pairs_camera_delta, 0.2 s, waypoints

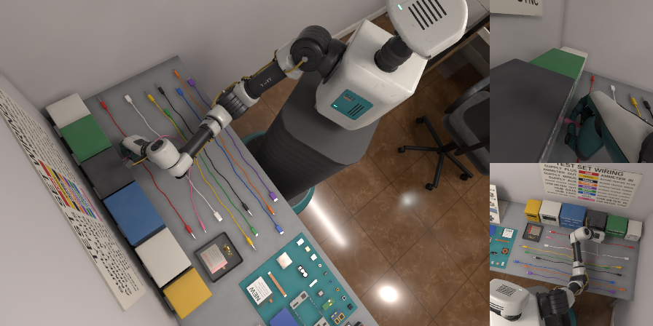R -413 -16 1078, -50 48 73, -58 -80 13, 0, tips 16 38 105, 18 56 109, 6 45 62, -10 43 56, -22 42 51. Base. Camera 1118, 18 -29 -94

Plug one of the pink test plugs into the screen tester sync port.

position x=-5 y=+4 z=-5 rotation rx=-0.3 ry=-0.4 rz=-0.4 thumb thumb_x=+4 thumb_y=+16 thumb_z=-10 index index_x=+4 index_y=-19 index_z=-13 middle middle_x=+0 middle_y=+0 middle_z=+0 ring ring_x=+0 ring_y=+0 ring_z=-1 little little_x=+0 little_y=+0 little_z=+0 | base forward=+0 left=+0 turn_left=+0.0
